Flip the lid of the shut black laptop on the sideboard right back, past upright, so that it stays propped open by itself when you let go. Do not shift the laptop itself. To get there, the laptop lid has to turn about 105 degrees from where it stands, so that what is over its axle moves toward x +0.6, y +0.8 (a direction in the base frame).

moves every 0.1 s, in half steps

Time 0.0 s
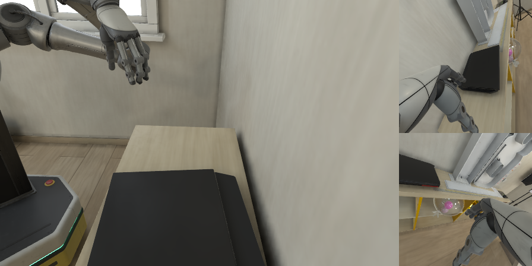C531 R367559294500600500571500429104t509490633i525612635m507613635r489613631e264524299 L456548403500600500429500571103t509510633i525388635m507387635r489387631e445560483

R499498502 L499498502
Li499500500m500502500
Li497500500m499521498r499511501
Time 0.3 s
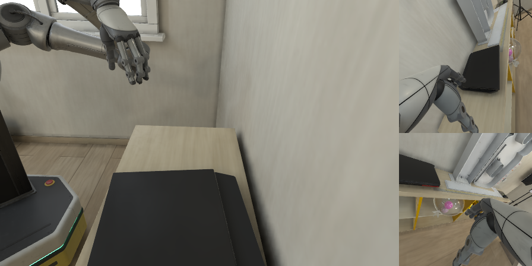C531 R367559294500600500571500429104t509490633i525612635m507613635r489613631e264524299 L456548403500600500429500571103t509510633i524387635m506389635r489387631e445560483

R498498500 L498498500i494500500m498547484r499545493
Li493500500m500559458r500564468
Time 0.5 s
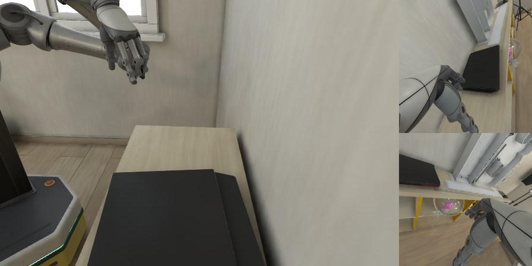C531 R367559294500600500571500429104t509490633i525612635m507613635r489613631e264524299 L456548403500600500429500571088t509510633i520388635m505423627r488417630e445560483

Lm501542454r501555444
Li497500500m502518466r502526449
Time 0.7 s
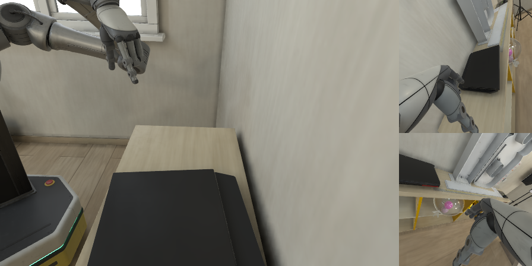C531 R367559294500600500571500429104t509490633i525612635m507613635r489613631e264524299 L456548403500600500429500571074t509510633i517389635m506451592r489456589e445560483

Lm501504486
Lm500502493
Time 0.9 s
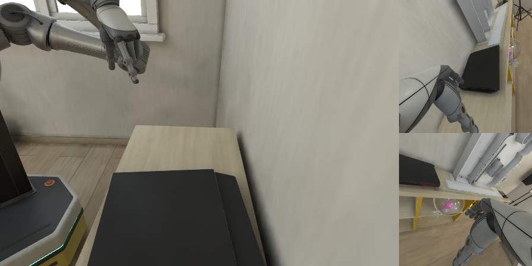C531 R367559294500600500571500429104t509490633i525612635m507613635r489613631e264524299 L456548403500600500429500571073t509510633i516388634m507453585r489457573e445560483

Lt501498501i500503501m500500495r500499497
L497504495497498497500t501494501i500507501e499500506
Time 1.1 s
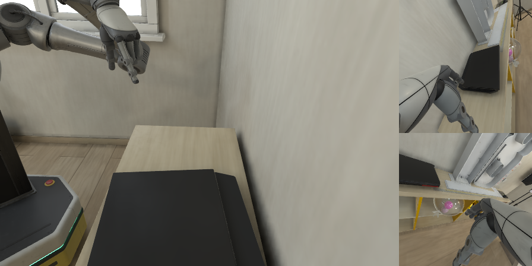C531 R367559294500600500571500429104t509490633i525612635m507613635r489613631e264524299 L456548403500600500429500571072t509509633i516389635m506453581r489457572e445560483

L492512483492496494500t501491501i500510501e500496516
L489524470487494489500t502490500i500510500e499494521
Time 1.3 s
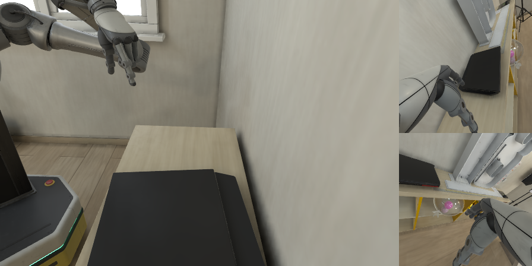C531 R367559294500600500571500429104t509490633i525612635m507613635r489613631e264524299 L456550400503600497428504569063t510504634i516397636m507453580r489456571e445559485

L487534456482490484500t501493500i500510500e497502515
L482542443477488481500i500510497e492528494
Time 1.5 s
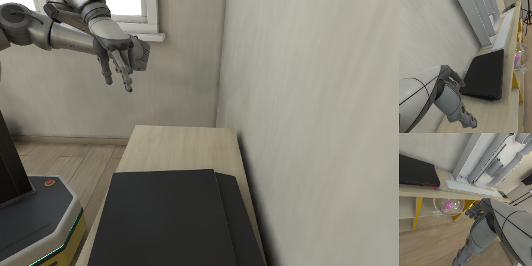C531 R367559294500600500571500429104t509490633i525612635m507613635r489613631e264524299 L455554395509599491426513566053t511498635i516403635m507453580r489456571e445559487

L480548435476486479500t501498498i500511493
L479554429476484479500t501495499i500510490
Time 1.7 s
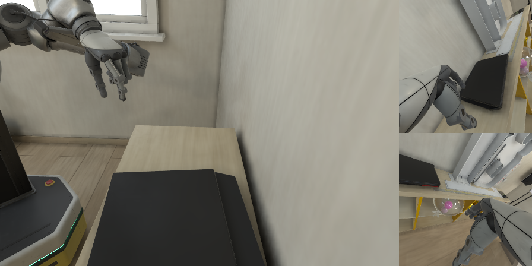C531 R367559294500600500571500429104t509490633i525612635m507613635r489613631e264524299 L453557389515598485424521562050t511498634i517410633m507453580r489456571e444564484

L480556427476480479500t502491496i500510491
L480556427478480477500t502490493i500504495
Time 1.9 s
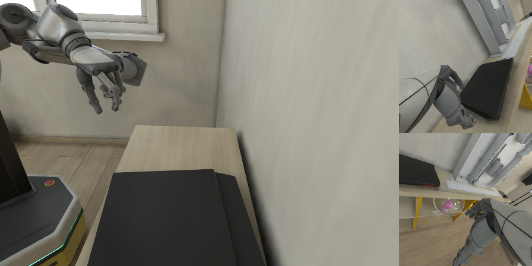C531 R367559294500600500571500429104t509490633i525612635m507613635r489613631e264524299 L451564380526594477422534552039t512491632i517418625m507453580r489456571e441570479

L481554429480478476500t503490491i500504498
L482556426482478478500t502490492i500503500
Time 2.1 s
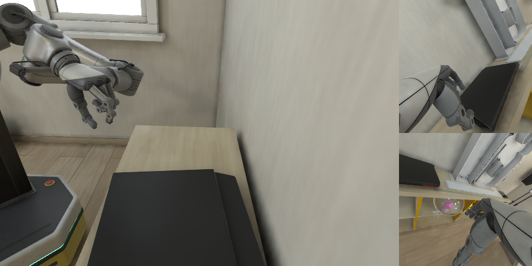C531 R367559294500600500571500429104t509490633i525612635m507613635r489613631e264524299 L450569374533591474421542546034t513486627i517418624m507453580r489456571e439576472

L484556426485476479500t501492498i500503499e458560420
L486558425487474479500t500488499i502512496m500500497r500500498
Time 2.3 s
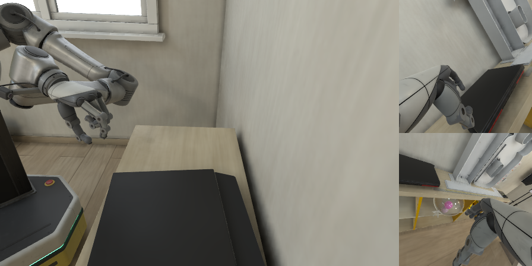C531 R367559294500600500571500429104t509490633i525612635m507613635r489613631e264524299 L449576364544586472421551534026t515479624i517421623m507453580r489456571e435582464

L488560425489474480500t500502500i500501500m500501500r500501500
L490560426489472480500t500502498i500498501m500500501r500500501
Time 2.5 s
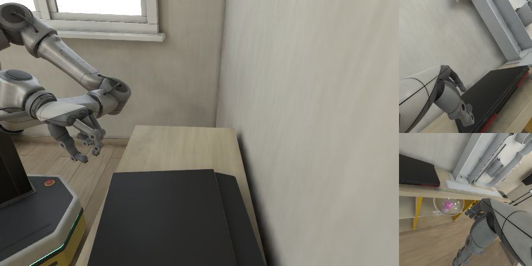C531 R367559294500600500571500429104t509490633i525612635m507613635r489613631e264524299 L448580358550582473422556527019t515476624i518427622m507453578r489456570e430587456

L493558428491472482500t500503498i499494502m500500502
L497560429492470483500t499500500i500501500e450516413
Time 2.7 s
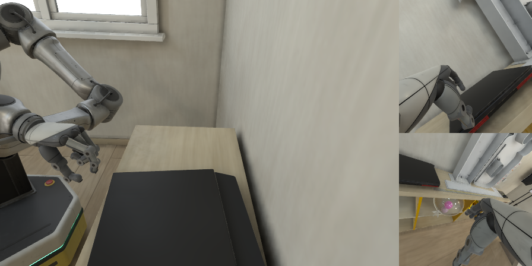C531 R367559294500600500571500429104t509490633i525612635m507613635r489613631e264524299 L448588349560577478424563515026t515479622i517422623m507453580r489456572e424590447

L504560431494470483500t501489497i502512496m500500497r500500498e447506410
L513556441494472485500t500499500i500499500m500501500r501500500e450502420
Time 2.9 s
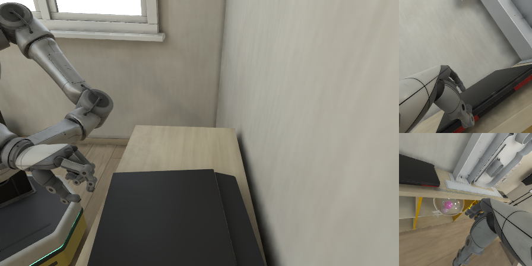C531 R367559294500600500571500429104t509490633i525612635m507613635r489613631e264524299 L449594341567573483427568505017t516474622i518428622m507453579r489456571e419591437

L520546456497476488500m500500501
L521534476499482494500t499504501m500500502r500500501
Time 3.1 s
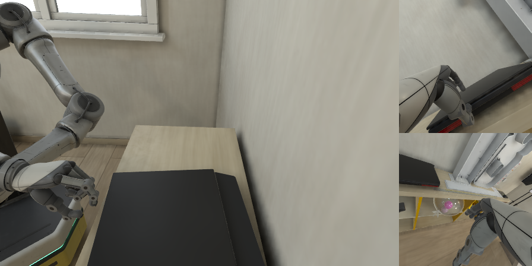C531 R367559294500600500571500429104t509490633i525612635m507613635r489613631e264524299 L451599337571570488429571498023t515477622i517422623m507453580r490456571e414591430

L518518491497490497500
L513508501498496499500
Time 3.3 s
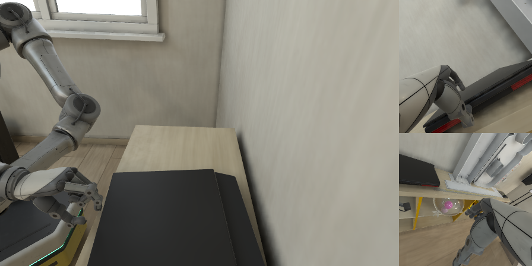C531 R367559294500600500571500429104t509490633i525612635m507613635r489613631e264524299 L453600337572569490430572495024t515477622i517421623m507453580r489456571e412591428

hold
hold
L501498504
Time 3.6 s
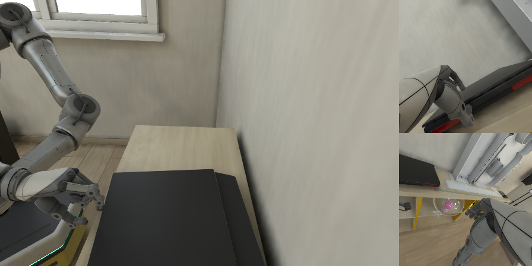C531 R367559294500600500571500429104t509490633i525612635m507613635r489613631e264524299 L453601337572569490430572495024t515477622i517421623m507453580r489456571e412591428

hold
hold
L501496506
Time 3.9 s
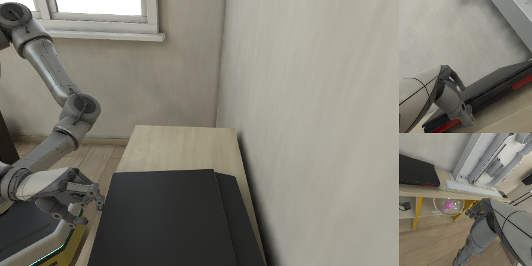C531 R367559294500600500571500429104t509490633i525612635m507613635r489613631e264524299 L453601337572569490430572496024t515477622i517421623m507453580r489456571e412591428

hold
hold
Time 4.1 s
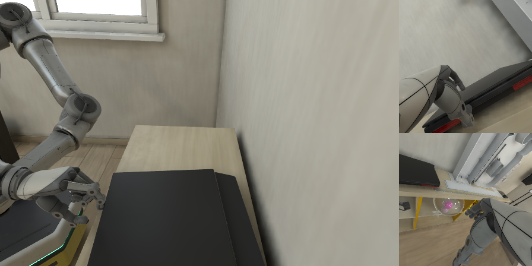C531 R367559294500600500571500429104t509490633i525612635m507613635r489613631e264524299 L453600337572569490430572496024t515477622i517421623m507453580r489456571e412591428

hold
L513504503
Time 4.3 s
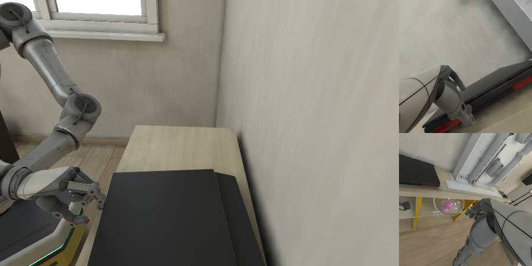C531 R367559294500600500571500429104t509490633i525612635m507613635r489613631e264524299 L453600337572569490430571496024t515477622i517421623m507453580r489456571e412591428

L528506504500498500500
L532506505
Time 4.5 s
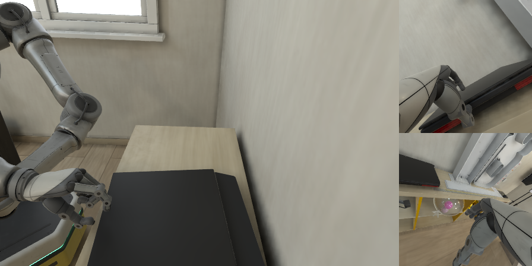C531 R367559294500600500571500429104t509490633i525612635m507613635r489613631e264524299 L457601337572569491430572495024t515477622i517421623m507453580r489456571e413591428

L524500505
L515498504
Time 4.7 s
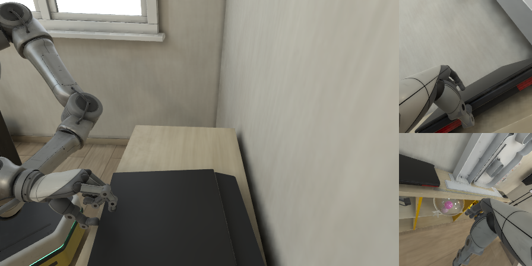C531 R367559294500600500571500429104t509490633i525612635m507613635r489613631e264524299 L459602338572569491430571495024t515477622i517421623m507453580r489456571e413590429

L511496503
L507494502
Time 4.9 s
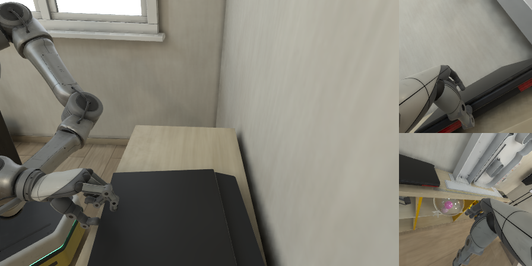C531 R367559294500600500571500429104t509490633i525612635m507613635r489613631e264524299 L460601337571569491430571495026t515480622i517421623m507453580r489456571e414590429

L507494502
L505490503
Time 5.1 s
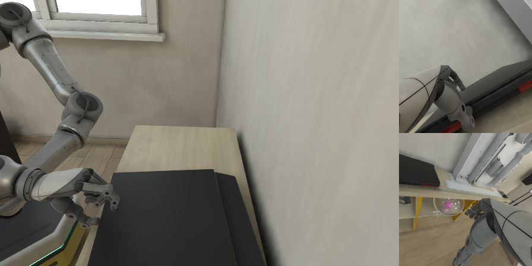C531 R367559294500600500571500429104t509490633i525612635m507613635r489613631e264524299 L460601337571569491430571495027t515481622i517421623m507453580r489456571e414590429

L505486503t501496500
L503480503t501495499
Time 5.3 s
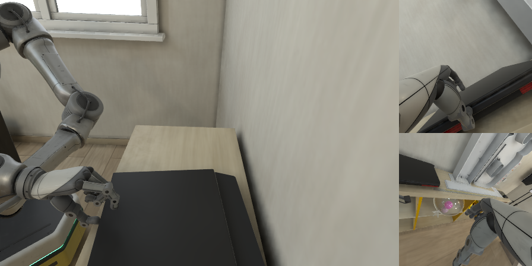C531 R367559294500600500571500429104t509490633i525612635m507613635r489613631e264524299 L460600337571569491430571495028t514482623i517421623m507453580r489456571e414589429

L503474503t501493499
L505466505
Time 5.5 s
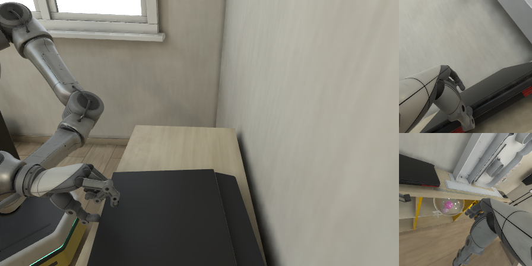C531 R367559294500600500571500429104t509490633i525612635m507613635r489613631e264524299 L460598337571570491430571495028t514482623i517421623m507453580r489456571e415589429

L503460503e514480497
L503460503t502492498
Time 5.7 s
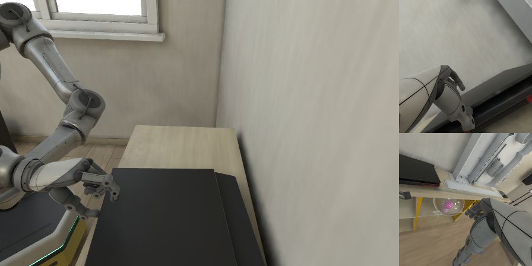C531 R367559294500600500571500429104t509490633i525612635m507613635r489613631e264524299 L461595337571569491430571495028t514482623i517421623m507453580r489456571e416587429

L503468503t502491498
L503480503t502490498
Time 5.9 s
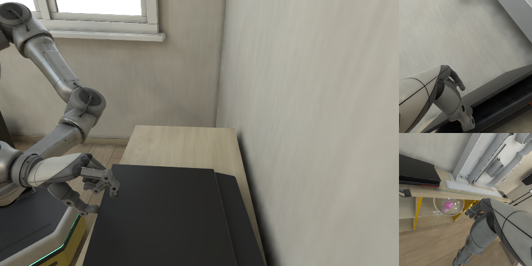C531 R367559294500600500571500429104t509490633i525612635m507613635r489613631e264524299 L461592338572569491430571495028t514481623i517421623m507453580r489456571e417586428

Lt502490498
Lt502489498
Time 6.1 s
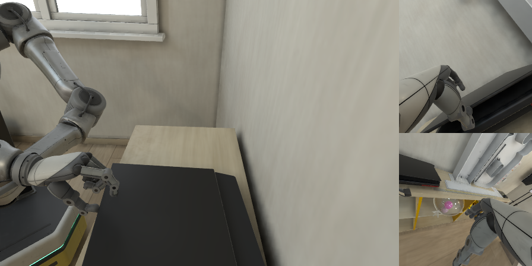C531 R367559294500600500571500429104t509490633i525612635m507613635r489613631e264524299 L461591338571569491430571495028t514481623i517421623m507453580r489456571e417586428

hold
L500494502t502488498
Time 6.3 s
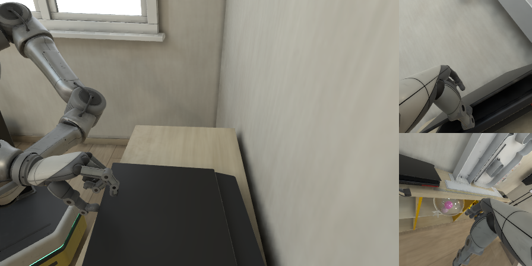C531 R367559294500600500571500429104t509490633i525612635m507613635r489613631e264524299 L461591338571569491430571495026t515479622i517421623m507453580r489456571e417586428

L492500502
L484508500
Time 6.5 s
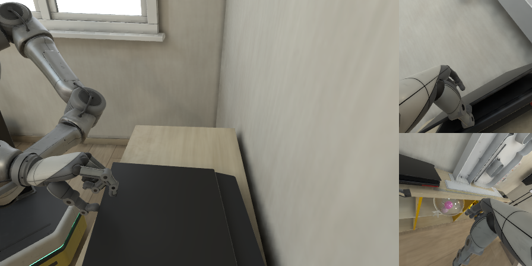C531 R367559294500600500571500429104t509490633i525612635m507613635r489613631e264524299 L460592338572569491430571495022t515475622i517421623m507453580r489456571e417586428

L485518499
L492522502t501495498
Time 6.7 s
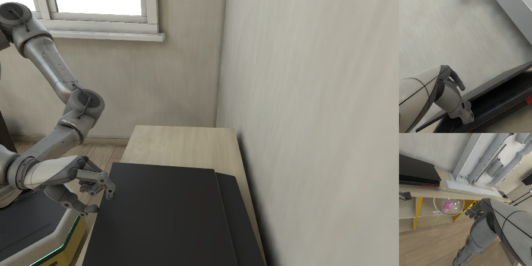C531 R367559294500600500571500429104t509490633i525612635m507613635r489613631e264524299 L459593337572569491430572495017t516470621i517421623m507453580r489456571e416587428

L509520504t500503500
L524512506t499507501
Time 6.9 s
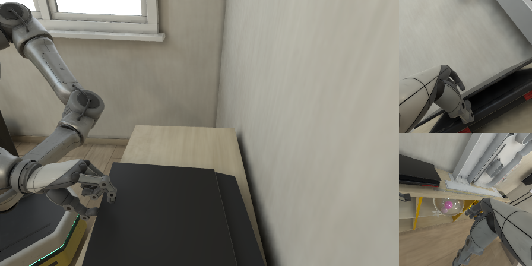C531 R367559294500600500571500429104t509490633i525612635m507613635r489613631e264524299 L460596337572569491430572495017t516471621i517421623m507453580r489456571e415588428

L531502507t499508502
L526492506
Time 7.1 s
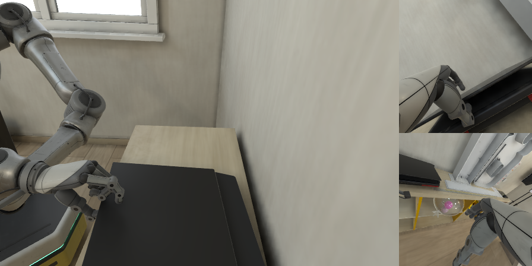C531 R367559294500600500571500429104t509490633i525612635m507613635r489613631e264524299 L463596338572569491430572495023t515476622i517421623m507453580r489456571e416587429

L517472504500502498500
L511456503499502496500
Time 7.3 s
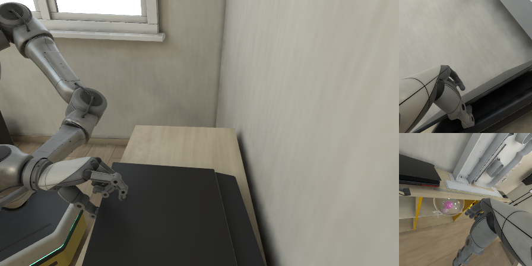C531 R367559294500600500571500429104t509490633i525612635m507613635r489613631e264524299 L465593338572569490431572496026t515480623i517421623m507453580r489456571e417586429

L512436505498502492500e520472499
L516416506497502488500e526462498
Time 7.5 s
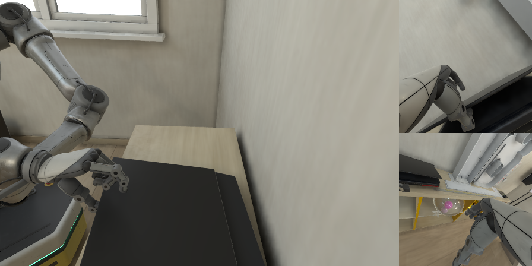C531 R367559293500600500571500429104t509490633i525612635m507613635r489613631e263524299 L466587338574566489433574495029t514483623i517421623m507453580r489456571e419584430

L524404506497502488500t501494499e529456499
L535402508499502488500t502493498e529454501
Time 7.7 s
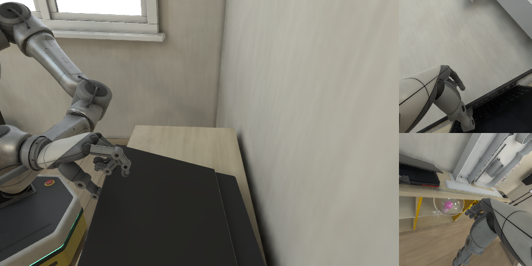C531 R367559294500600500571500429104t509490633i525612635m507613635r489613631e263524299 L469577338577563488436577495029t514483623i517421623m507453580r489456571e422580430

L543400508499502486500t502491498e532450503
L552404510499502486500
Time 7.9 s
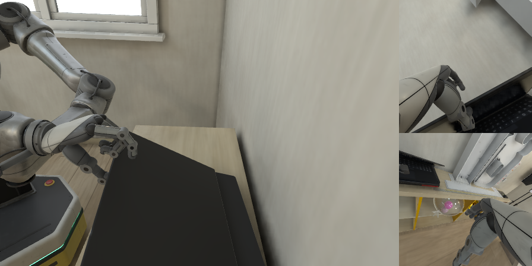C531 R367559294500600500571500429104t509490633i525612635m507613635r489613631e264524299 L474567339580559488440580496028t514481622i517421623m507453580r489456571e425575430

L561410512499502486500t502491499
L566416511499504486500
